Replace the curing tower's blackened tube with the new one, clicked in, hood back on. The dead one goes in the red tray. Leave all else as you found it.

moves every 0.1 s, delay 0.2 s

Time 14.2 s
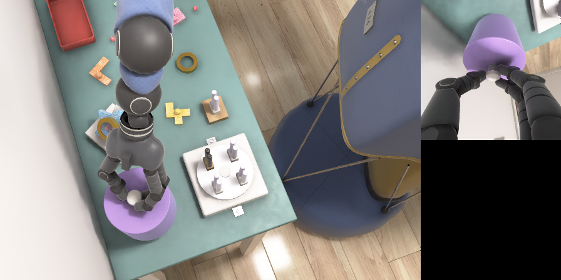C571 R462758309485587453595499468018t500480675i515520677m485521677e477682458

R501507499t500506498i500495499m500495499
R501503499t500499500i500501500m500501500
Rt500498500i500502500m500502500
Rt500497500i500503500m500503500
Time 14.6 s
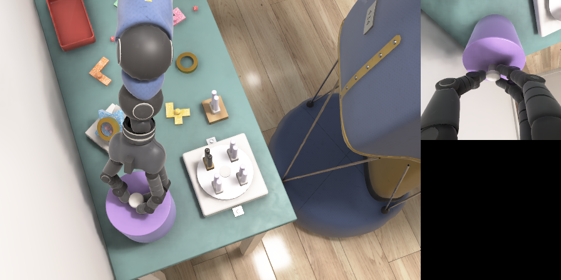C571 R462763309485587453595499468019t500480675i515521678m485522677e476686458

Rt500496500i500503500m500503500
Rt500491501i500507500m500507500
Ri500508500
Ri500505500
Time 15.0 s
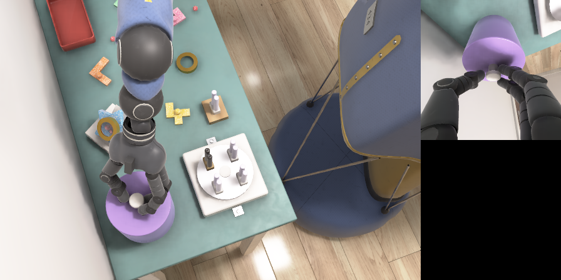C571 R462763309485587453595500468026t500476676i515524678m485525678e476687458

R501498499m500501500
R501491499t500499500
R502482500
R508476505
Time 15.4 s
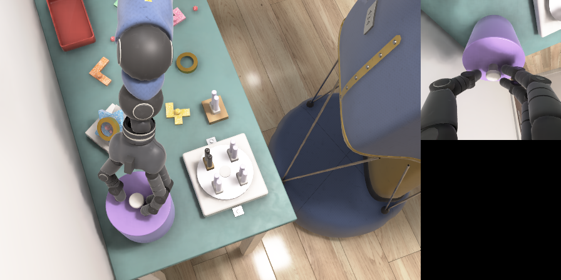C571 R462763309485587453595499468039t500469676i515531678m485531678e476687458

R516476510500499500500t500504500i500496500m500497500
R523482517500494500500t500505500i500495500m500496500
R527490521500487500500i500495500m500496500e504498526
R528496523500484499500t500503500i500496500m500496500
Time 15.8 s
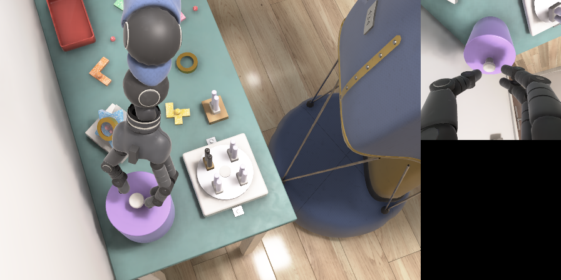C571 R466753312485586452595500470036t500470676i515529678m485529678e478682460

R529499523500483499500t500502499m500499500
R530500522499482499500t500509497i500494498m500495498
R530501522498482499500t500501500i500499500m500499500
R527502520498482500500t500505499i500496499m500496499
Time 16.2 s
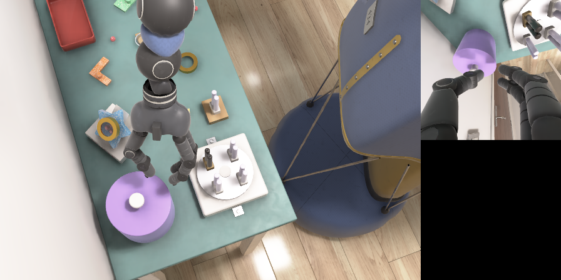C571 R479752322496586450600499492028t500475676i515524678m485525677e479682472

R524503518498482500500t500496502i500502501m500501502
R521503515498484499500m500501501
R519504514498486499500e503510520
R518506514498490499500
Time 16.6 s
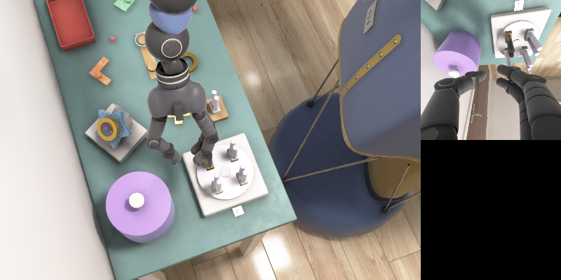C571 R490753331509585448598500518023t500477676i515522678m485524678e481686483

R519508513499494500500
R515509509499496500500
R509508505
R503506501500498499500
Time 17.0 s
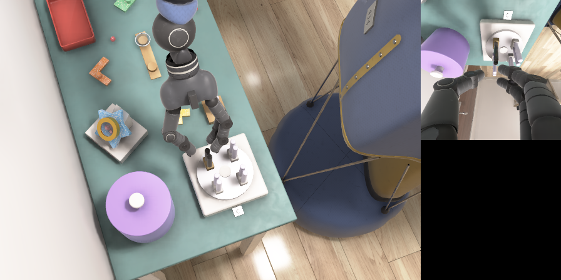C571 R498756337516583447595500530027t500475677i515524678m485524678e482690490

R501503499
hold
hold
hold
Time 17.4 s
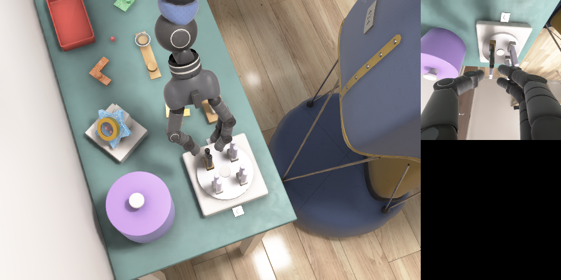C571 R499758337518583447595500532027t500475677i515524678m485524678e482693492

R502505498t500502500i500499500m500499500
R503512496t500506498i500496499m500496499
R504519495t500503499i500498499m500498499
R503521495500500501500t500506498i500495499m500495499
R503519496t500498501i500501501m500500501
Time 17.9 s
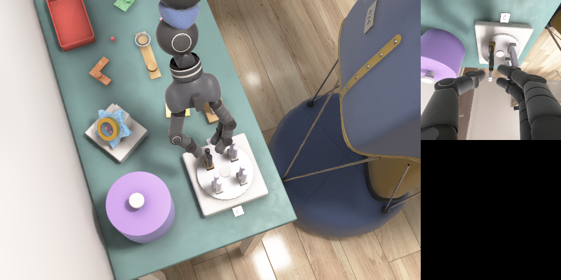C571 R499761337519583447595499532023t500477676i515523678m485523678e482694491

R503514497t500501501i500498501m500498501
R502509499t500502502i500497501m500497501
R501505499i500495500m500495500
Rt500505500i500495500m500495500
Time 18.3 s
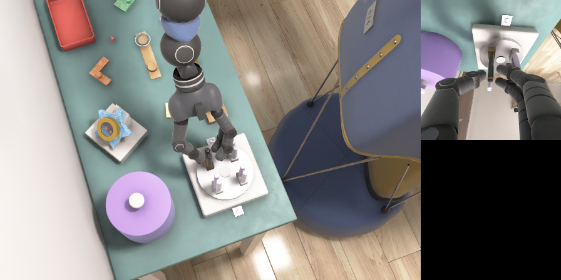C571 R500769335518583447595500532018t500479676i515520678m485520678e480700489

R501500499t500506500i500495500m500495500
Rt500506500i500495500m500495500
Rt500500499i500498500m500495500
Rt500506497i500496498m500497498
